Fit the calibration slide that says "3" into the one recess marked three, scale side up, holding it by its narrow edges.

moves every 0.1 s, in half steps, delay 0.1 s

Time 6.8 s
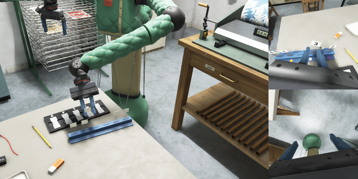C535 R393628563500600500404500529110e295591640 L460664431530560426405521478025e550589529

L481496506514528477500
L481496506514528477500e467488496
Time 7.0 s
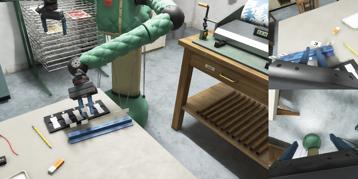C535 R393628563500600500404500529110e295591640 L458664431528561426405530490025e549588529

L480496504514528477500e469490498
L482494503512528477500e471494497
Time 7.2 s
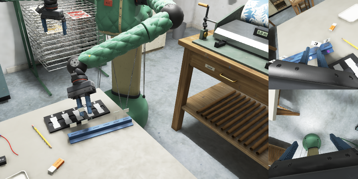C535 R393628563500600500404500529110e295591640 L455664432525563426409541504025e547586529

L481496506514528477500
L481494506514528475500
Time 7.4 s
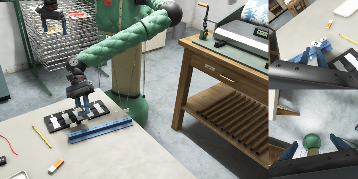C535 R393628564500600500404500529110e295591640 L454664432524564427412546512025e546584529

L481498506514528477500
L483496505514528477500
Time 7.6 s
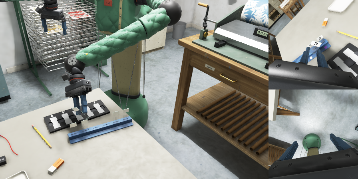C535 R393628563500600500404500529110e295591640 L451664432522565427418553523025e544582529

L483496505514528477500
L481496506514528475500e461498497
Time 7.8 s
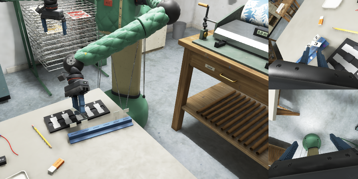C535 R393628563500600500404500529110e295591640 L449664433520567429428559535025e543581529

L481498506512528477500e458500496
L481498506514528477500e457500496
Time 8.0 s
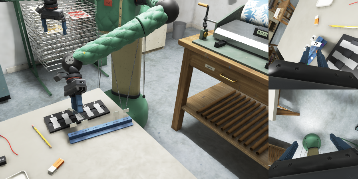C535 R393628563500600500404500529110e295591640 L447664433519568430435562543025e541579529

L483500505514528477500
L483498505514528477500
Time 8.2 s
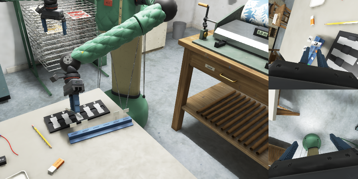C535 R393628563500600500404500529110e295591640 L445664433518570431445566552025e539577529

L483502505514528477500
L483502505514528475500
